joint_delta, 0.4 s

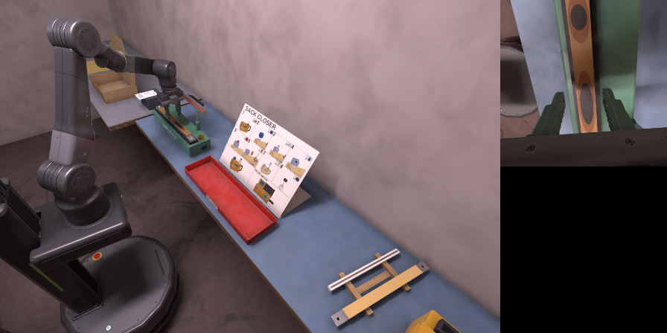R joints -41 38 75 0 66 -57, 510 304 146, 0 0 -100, 99 14 0, 46. Torso joints 412. Base. Camera 263 -784 787, 40 62 -68, 86 -52 4

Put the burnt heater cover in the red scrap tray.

R490516495499488510501 B500500500
